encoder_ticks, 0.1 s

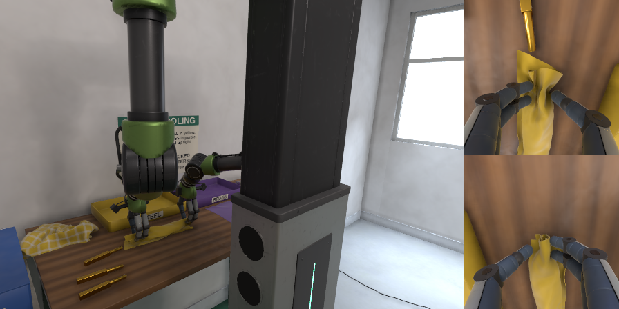R joints -24 -9 86 -23 -42 -144, 432 -93 871, 0 0 -100, -100 0 0, 25, tips 0 -21 145, 12 20 146, -12 20 147. L joints -22 -10 87 -21 -41 -147, 431 108 868, 0 0 -100, 100 0 0, 27, tips 0 23 145, 12 -21 147, -12 -22 146. Torso joints 839. Base. Camera -428 457 1344, 73 -66 -21, -66 -75 4
1770,1949,3032,1787,1565,414,25,0,-21,145,12,20,146,-12,20,147,1799,1939,3035,1807,1582,379,27,0,23,145,12,-21,147,-12,-22,146,839,0,0,2048

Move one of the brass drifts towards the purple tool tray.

1776,1927,3110,1809,1512,384,25,0,-21,145,12,20,146,-12,20,147,1805,1924,3094,1829,1542,348,28,0,23,145,12,-22,147,-12,-22,146,839,0,0,2048
